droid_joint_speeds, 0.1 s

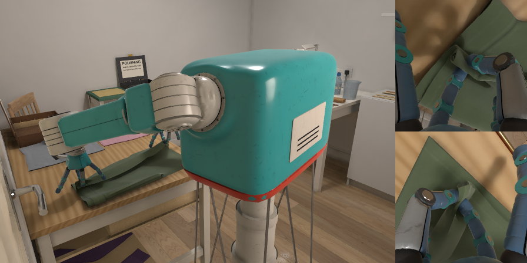R joints 69 24 -72 46 71 -69 -131, 616 -189 846, 16 -3 -99, -96 21 -16, 0, tips 0 -11 122, 75 0 122, 0 2 121, -75 0 122. L joints 65 36 -71 57 -101 74 20, 566 258 838, 0 -1 -100, 97 -23 0, 2, tips 0 18 122, 83 0 119, 0 3 122, -77 0 121. Torso joints 504. Base. Camera -372 667 1383, 63 -69 -35, -75 -67 -2

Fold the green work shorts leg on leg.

[0.01, -0.05, -0.01, -0.11, -0.03, 0.04, 0.00, 1.00, 0.000, -0.015, 0.013, 0.000, 0.000, 0.000, 0.000, 0.023, 0.027, 0.000, 0.000, 0.000, 0.01, -0.04, 0.00, -0.06, -0.01, -0.04, -0.03, 1.00, 0.000, 0.009, 0.011, 0.000, 0.000, 0.000, 0.000, -0.014, 0.023, 0.000, 0.000, 0.000, 0.000, 0.000, 0.000, 0.00]
